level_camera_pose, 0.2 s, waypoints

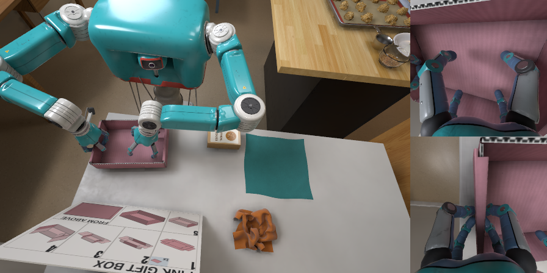R -366 706 322, 9 100 0, 72 -6 -69, 13, tips 0 -15 118, 11 0 117, 0 11 116, -16 0 119. L -204 700 325, -32 95 -1, 65 23 72, 100, tips 0 57 123, 57 0 123, 0 -57 123, -57 0 123. Base. Camera 1488, 4 88 47, 100 -5 0
R409676331509600500572494431013t500500500i500500500m500500500r500500500 L449675331468595499565523572100t500500500i500500500m500500500r500500500 B500500500

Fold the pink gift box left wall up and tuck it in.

R408677330505600500573496431000t500508496i487500492m500489493r518500489 L449677331467594499565524572100r498500500
